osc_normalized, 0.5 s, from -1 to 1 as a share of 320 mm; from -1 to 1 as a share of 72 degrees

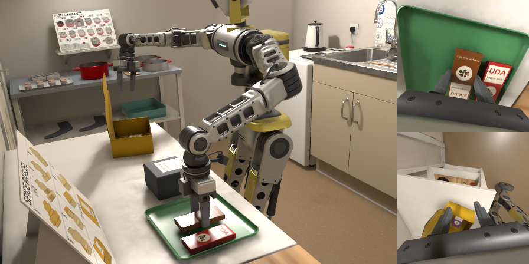R 456 -321 1023, 17 22 -96, -87 -44 -25, 51. L 391 576 878, 0 0 -100, -15 99 0, 50. Base. Camera 612 1445 1434, -24 -91 -34, -96 28 -6

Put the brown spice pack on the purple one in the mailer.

[0.000, 0.000, 0.000, 0.000, 0.000, 0.000, 0.07, 0.044, -0.225, 0.297, -0.003, 0.003, -0.212, 0.17, 0.000, 0.000, 0.000]
